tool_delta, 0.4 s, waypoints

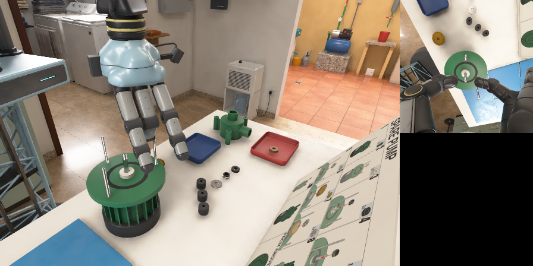R -114 248 422, 0 100 0, 54 0 -84, 33, tips 0 -30 158, 30 125 157, 0 27 160, -30 123 159. Base. Camera 467, 2 51 86, 100 -3 0

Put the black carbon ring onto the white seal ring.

R642498534500500486499t500500500i500499501m500500500r500503497 B500500500
